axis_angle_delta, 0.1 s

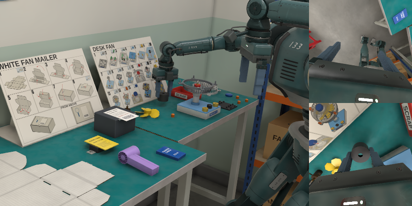R 435 -510 56, 0 0 -100, -93 -37 0, 49. L 329 256 345, 0 0 -100, 0 -100 0, 110. Base. Camera 768 1394 679, -15 -93 -33, -99 13 8

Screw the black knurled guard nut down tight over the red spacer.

right position: -1.2 -0.1 5.3; rotation: 0.02 0.06 1.00 7.5; gripper: 3.9
left position: 0.0 0.0 0.0
base: 0.0 0.0 0.0
